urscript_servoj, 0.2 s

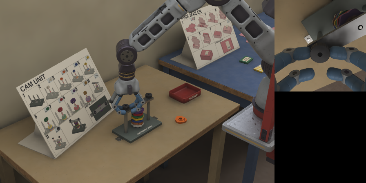R joints -50 38 96 0 47 168, 671 451 906, 0 0 -100, -48 -88 0, 24, tips 18 -20 132, 18 20 131, -18 17 131, -18 -17 131. Torso joints 394. Base. Camera -290 1374 1746, 61 -62 -49, -71 -70 1
servoj([-0.8657, 0.6565, 1.6675, 0.0054, 0.8206, 2.9291])
rq_move(207)
set_thumb([0.018, -0.020, 0.132])
set_index([0.018, 0.020, 0.131])
set_middle([-0.018, 0.017, 0.131])
set_ring([-0.018, -0.017, 0.131])
set_torso([0.394])
set_base([0.000, 0.000, 0.0000])

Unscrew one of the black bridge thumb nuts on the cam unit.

servoj([-0.8643, 0.6585, 1.6649, 0.0076, 0.8237, 2.9474])
rq_move(235)
set_thumb([0.018, -0.019, 0.128])
set_index([0.018, 0.014, 0.126])
set_middle([-0.018, 0.014, 0.127])
set_ring([-0.018, -0.014, 0.127])
set_base([0.000, 0.000, -0.0001])
